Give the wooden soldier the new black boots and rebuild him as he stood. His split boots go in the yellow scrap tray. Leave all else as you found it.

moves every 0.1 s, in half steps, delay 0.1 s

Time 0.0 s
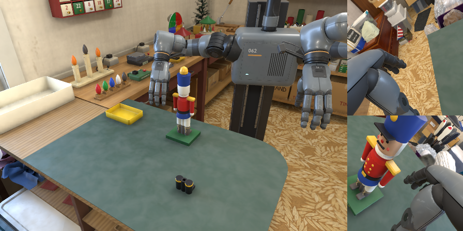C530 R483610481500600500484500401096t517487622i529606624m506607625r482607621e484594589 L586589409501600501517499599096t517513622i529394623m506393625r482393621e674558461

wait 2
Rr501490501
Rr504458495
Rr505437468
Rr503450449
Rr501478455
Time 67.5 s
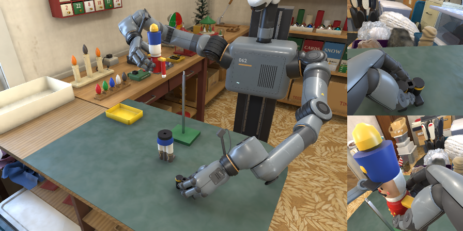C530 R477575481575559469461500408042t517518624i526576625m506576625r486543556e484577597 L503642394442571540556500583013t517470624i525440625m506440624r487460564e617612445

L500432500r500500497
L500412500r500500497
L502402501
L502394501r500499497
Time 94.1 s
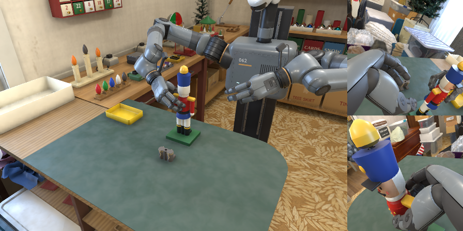C530 R502609466580560489485501401043t517517623i526578625m506577625r486543556e479566583 L545589444434553554563500577036t517480623i526427625m506427624r487459566e679575449

Rt500498500i500502500m500502500
Rt500498500i500502500m500502500
Rt500494500i501506500m500505500r500499502
Rt500491500i501508500m500508500r500499505
Ri500505500r500498506
Rr500498506
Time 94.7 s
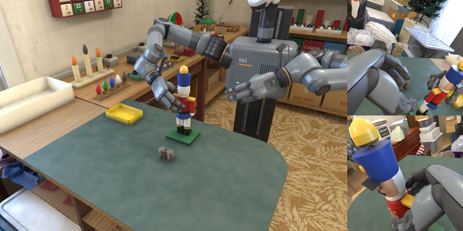C530 R502609466580560489485501401059t517510623i527586625m506585625r487542560e479566583 L545589444434553554563500577036t517480623i526427625m506427624r487459566e679575449

Rr500499505
R493494502
R482484506r500500502
R468472510499500502500
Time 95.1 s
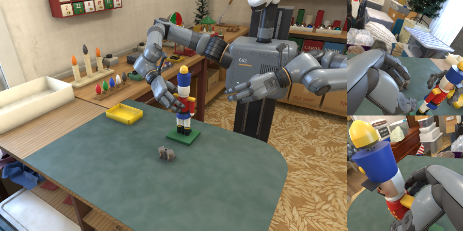C530 R501608467580560489485501401063t517507623i527587625m506587625r487540566e479566583 L545589444434553554563500577036t517480623i526427625m506427624r487459566e679575449

R460462512501500504500r500500501
R464452509502500509500m500499500
R476446504502500517500
R485436500503500526500t500501500i500499500
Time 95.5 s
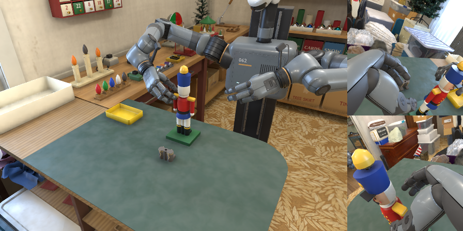C530 R493600469576564489485501401063t517507623i527587625m506587625r487540567e480566585 L545589444434553554563500577036t517480623i526427625m506427624r487459566e679575449

R490428499504500532500
R490422497503500534500i500499500m500499500
R492422498505500535500t500501500i500499500
R499430498505500535500t500503500
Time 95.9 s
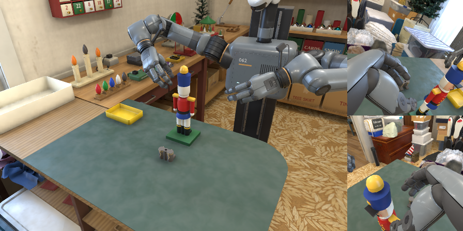C530 R490584469559580491484500401062t517507623i527586625m506586625r487540567e480565585 L545589444434553554563500577036t517480623i526427625m506427624r487459566e679575449

R509440496505500535500t500507500i500497500m500497499r500500499
R522450494505498536500t500504500i500496500m500496500r500501500
R533462494505498536500t500504500i500498500m500497500r500500499e505470481
R537468493505500535500t500501500i500498500r500500501e507468481
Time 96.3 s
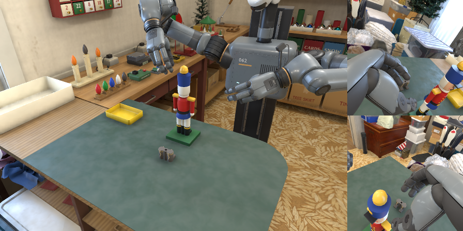C530 R492572468535594494485500401054t517512623i527582625m506583625r487541566e480560580 L545589444434553554563500577036t517480623i526427625m506427624r487459566e679575449

R541468494505500536500t500502500m500499500
R541478494506498533500t500506500i500496500m500497500r500500499
R539486494505492528500t500499500i500499500m500499500r500499500
R531494494503490521500t500503500i500498500m500497500r500500499
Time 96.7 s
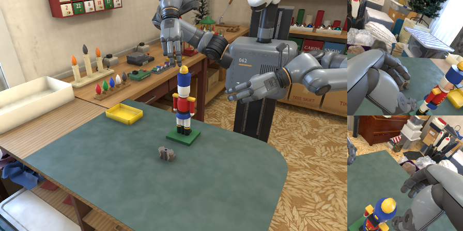C530 R500567467510599498486500401047t517516623i527580625m506581625r487540566e481553576 L545589444434553554563500577036t517480623i526427625m506427624r487459566e679575449

R521500497502490515500t500499500i500498500r500500501
R513502499502492509500t500504500r500501500
Rt500499500r500500501
Rt500499500
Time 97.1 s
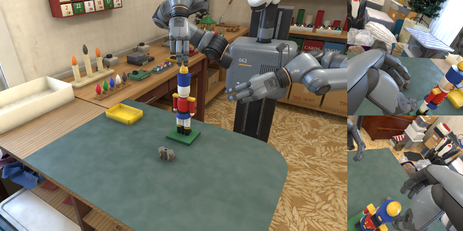C530 R503567466500600500492500400044t517517623i526578625m506578625r487540566e482550573 L545589444434553554563500577036t517480623i526427625m506427624r487459566e679575449

hold
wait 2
R502500501498494499500
R502500501498486499500
R502500501500478500500
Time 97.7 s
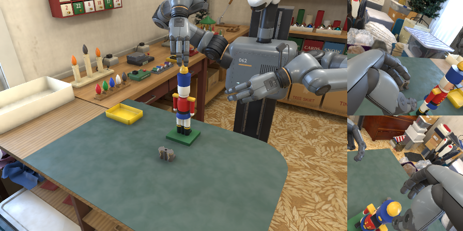C530 R503567466500600500494500400046t517516623i526578625m506578625r487540567e482550573 L545589444434553554563500577036t517480623i526427625m506427624r487459566e679575449

R502502501500474500500
R504502499500474500500
R504504499500476500500
R502514501500482500500t500505500i500497500m500497500r500500499
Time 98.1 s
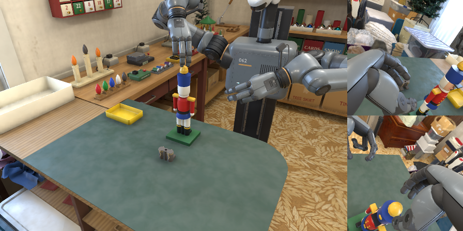C530 R504567466500600500512500401046t517516623i526578625m506578625r487540567e482551573 L545589444434553554563500577036t517480623i526427625m506427624r487459566e679575449

R500526500500490500500t500502500
R499532502t500503500i500498500
R499530502t500507499i500496499m500496499r500500498
R502520501t500504500i500495500m500495500r500500501
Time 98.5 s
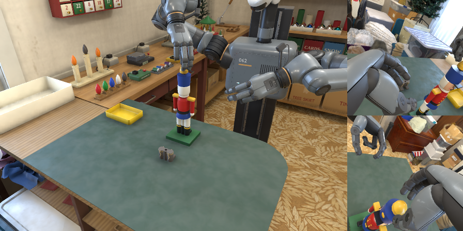C530 R504572466500600500521500402041t517518623i526575625m506576625r487540566e481552573 L545589444434553554563500577036t517480623i526427625m506427624r487459566e679575449

Rt500503500m500495500r500500501
R500502500t500502500i500496500m500496500
Rt500503500i500495500m500495500
Ri500495500m500495500
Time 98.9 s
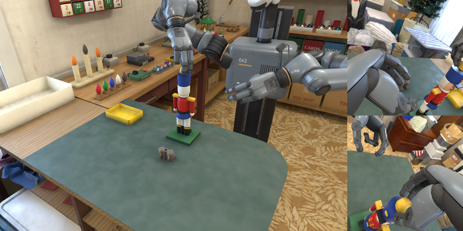C530 R504575466500600500521500402030t517523623i526570625m506570624r487540567e481553574 L545589444434553554563500577036t517480623i526427625m506427624r487459566e679575449

Rt500503500i500495500m500501500
Rt500503501i500499500m500501500
Rt500499500m500498499
Rt500505499i500496499m500495499r500500499
Rt501511497i499493498m500492498r500500497
Rt501509497m500494498
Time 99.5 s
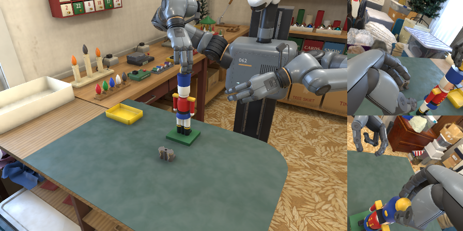C530 R504575466500600500521500402024t517526623i525566625m506567625r487540566e481553574 L545589444434553554563500577036t517480623i526427625m506427624r487459566e679575449

Rt501510498m500494498r500500497
Rr500500497
Rr500500497
R499498502500506500500r500500497
R500498500500520500500
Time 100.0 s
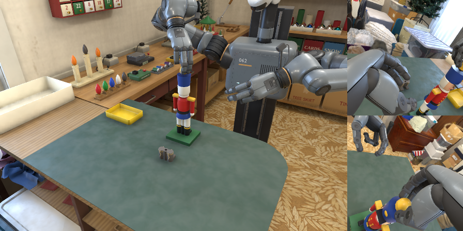C530 R504575466500600500520500402023t517527623i525566624m506567624r487540561e481553574 L545589444434553554563500577036t517480623i526427625m506427624r487459566e679575449

R502498501500538500500r500501497
R501500502500556500500
R502500501500576500500e506482493
R502500501502594499500t501511498i499493499m500493498r500501499
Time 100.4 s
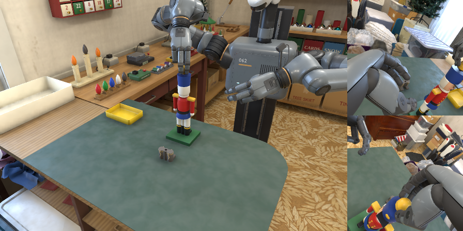C530 R504575466500600500487500401022t517527623i525566624m506567624r487541558e481553574 L545589444434553554563500577036t517480623i526427625m506427624r487459566e679575449

R502500501502606501500t502512497m500492498
R500500500502610501500t502514496i499491498m500491497r500501499e526442441
R500502500502612501500r500501499
R500502500501612502500e548434422
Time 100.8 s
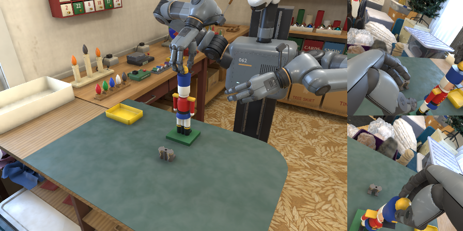C530 R504574465501600500420501440022t517528623i525566625m506567625r487542557e484544565 L545589444434553554563500577036t517480623i526427625m506427624r487459566e679575449

R499500502501610502500t501513496
R499500502502610501500e559448420
R499502502502602501500e568448431
R499500502502588501500e564458445
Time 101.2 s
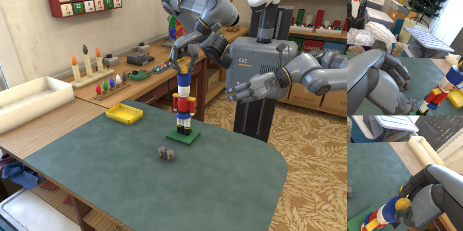C530 R504575465500600499402500518022t517527623i525565625m506566624r486543556e495531549 L545589444434553554563500577036t517480623i526427625m506427624r487459566e679575449

R501500502502566501500t501507499i500496499m500496499e548474459
R501500502500544500500t500501500i500501500m500500501
R502500501500516500500t500499500m500501500
R502500501500482500500t500499500i500501500m500502500
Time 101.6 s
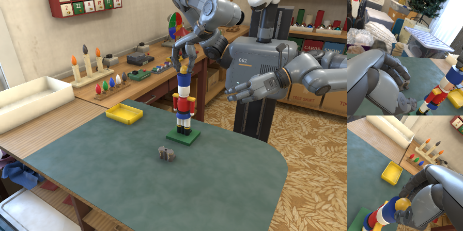C530 R504575465500600500419500558025t517526623i525567625m506567625r486543556e506525539 L545589444434553554563500577036t517480623i526427625m506427624r487459566e679575449

R504500501500446500500t500498500i500502500m500502499
R501500502501414498500t500497500i500502500m500503500e459516559
R501500502501396498500t500497500i500503500m500504500
R501500502498390499500m500502500
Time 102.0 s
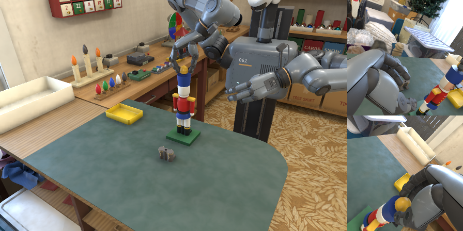C530 R504575465500600501401500515029t517524623i526569625m506570625r486543556e501527546 L545589444434553554563500577036t517480623i526427625m506427624r487459566e679575449

R502500501498390499500i500502500r500500501e441556582 L500500500
R501500502498390499500i500502500r500498504
R501500502498392499500t500499500r500499505 L500500500
R499500502498392499500i500500499r500499505
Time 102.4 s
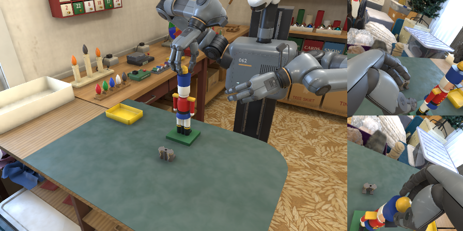C530 R505575466500600500430500429033t517522623i526572625m506572625r487541560e485543567 L545589444434553554563500577036t517480623i526427625m506427624r487459566e679575449

R498500501499392498500r500499506
R498500501501394498500e486538536
R498498501498392499500
R498498501498392499500r500500502
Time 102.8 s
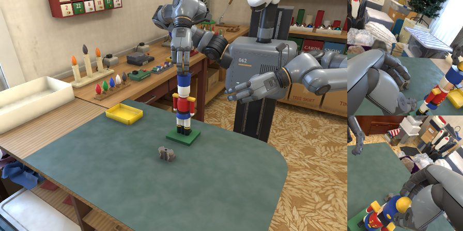C530 R504575466499600501494501400033t517522623i526572624m506572625r487540565e482551574 L545589444434553554563500577036t517480623i526427625m506427624r487459566e679575449

R496500501501392498500r500500501
R496500499501392498500
R499500498501392498500t500504500i500496500m500495500e506468431
R501500498501392498500
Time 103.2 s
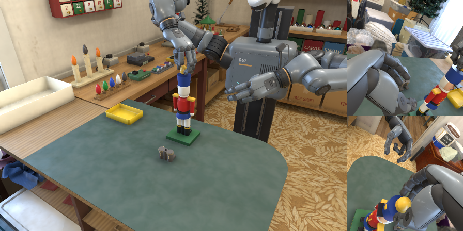C530 R504575466499600500569500428033t517522623i526572624m506572625r487540567e481550569 L545589444434553554563500578036t517480623i526427625m506427624r487459566e679575449

R501498498501404498500t500504500m500495500
R501500498502430499500t500504500i500496500m500500499e510484432
Rt500499500
R501500502500512500500t499500500i500501500m500499500
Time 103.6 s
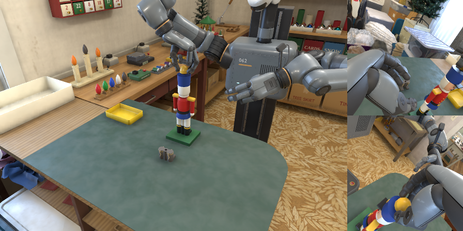C530 R504575466500600500598500481025t517526624i525567624m506568624r487540567e483545553 L545589444434553554563500578036t517480623i526427625m506427624r487459566e679575449

R501500502500552500500t500506498i500499499m500495499r500500499
R499500502502584501500t501513497i500496499m500493498r500500497
R501500502500602500500t502514497i500494499m500493498
R503498503500608500500t502514497m500492498r500500497e498524578
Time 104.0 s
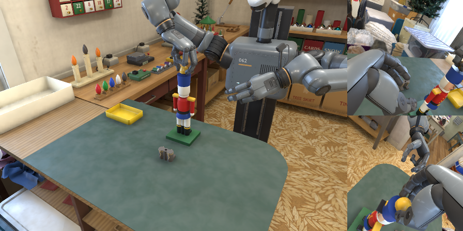C530 R504575466500600501580501440023t516527623i525567624m506567624r487540565e482547561 L545589444434553554563500577036t517480623i526427625m506427624r487459566e679575449

R504498501500610500500t502513497i500494499r500500497
R504500499500608500500m500491497r500500497
R504500501500610500500r500500497
R504500501500610500500r500500497
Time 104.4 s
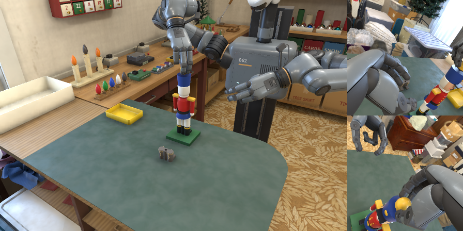C530 R504575466500600501510501401022t516528623i525567624m506567625r487540561e482551574 L545589444435553554563500577036t517480623i526427625m506427624r487459566e679575449

R504500499499610502500e516462479
R502500499499610502500r500501498
R502500501501612502500
R501500498502612501500
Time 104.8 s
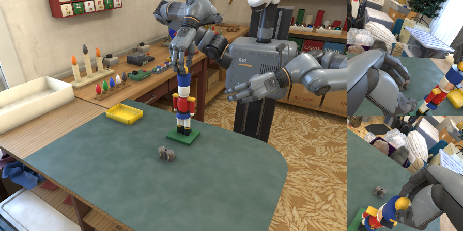C530 R504575466501600500433500425022t517528623i525567625m506567625r487541558e484545570 L545589444434553554563500577036t517480623i526427625m506427624r487459566e679575449

R501502498502610501500r500501499
R500502500502610501500
R500500500501610502500e563446418
R498500499501612502500
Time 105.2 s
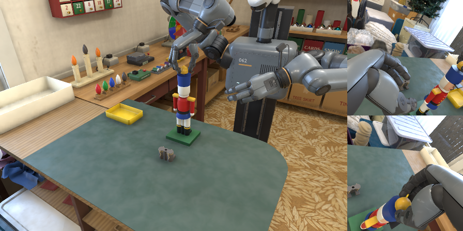C530 R504575465501600499400501499022t517528623i525567625m506566624r487542557e494532554 L545589444434553554563500577036t517480623i526427625m506427624r487459566e679575449

R500500500502596501500t500506499i500497499m500496499e553474433
R499500502502570501500t500501500i500501500m500501500
R499500502t500499500e534482482
R499500502500486500500t500499500i500502500m500502500e515486512
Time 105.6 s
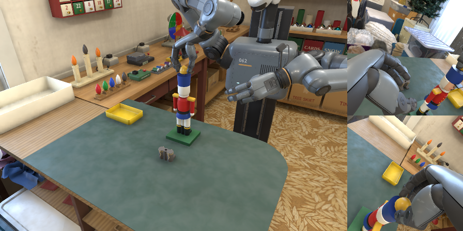C530 R504575465500600500418500558024t517526624i525568624m506567625r487542557e505525540 L545589444434553554563500578036t517480623i526427625m506427624r487459566e679575449

R501498502500446500500t500498500i500502500m500502500
R501500502500414500500t500498500i500503500m500503500
R500500500498396499500t500497500i500503500
R501500502498392499500i500502500m500502500r500499502
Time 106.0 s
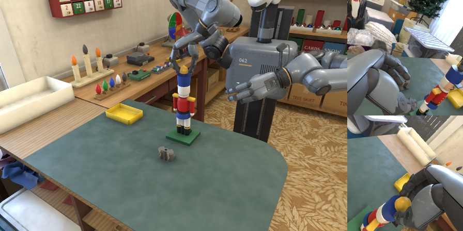C530 R504575465500600501401500515029t517524623i526571625m506570625r487542557e502525547 L545589444434553554563500577036t517480623i526427625m506427624r487459566e679575449

R503500503498390499500t500498500r500499505
R501500502498392499500m500501500r500498506
R502500501498392499500r500499506
R500500500500392500500t500499500r500500505 L500500500
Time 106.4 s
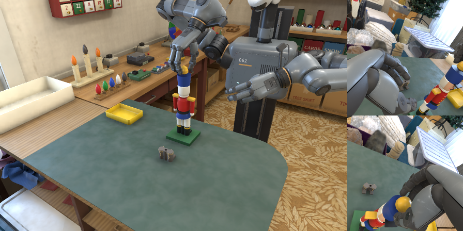C530 R505575466500600500423500437033t517522623i526572625m506572625r487540562e488538564 L545589444434553554563500577036t517480623i526427625m506427624r487459566e679575449

R499500502500392500500r500500503
R498500501499392498500r500500502
R498498501499392498500
R496498501499392498500e499500496
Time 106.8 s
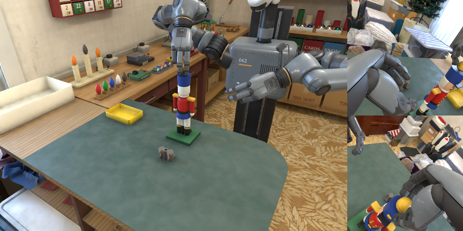C530 R504575466499600500494500400034t517522623i526572625m506572625r487540566e482551574 L545589445434553554563500577036t517480623i526427625m506427624r487459566e679575449

R496500499501392498500
R498500499500392500500 L500500500
R499500498500392500500t500505500i500495500m500495500
R499500498501392498500
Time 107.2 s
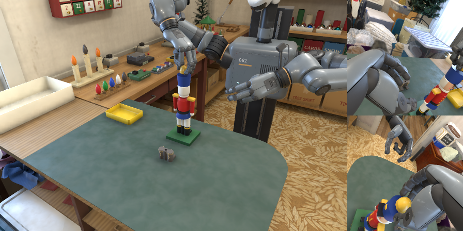C530 R504575466499600500570501428033t517522623i526572625m506572625r487540567e482550569 L545589445434553554563500578036t517480623i526427625m506427624r487459566e679575449

R501500498501406498500i500495500m500495500e510476418
R500500500502432499500t500504500i500499500m500499500
R501498502502458501500t500501500i500499500m500499500
R501500502500482500500t501507498i500496499m500496498r500500498
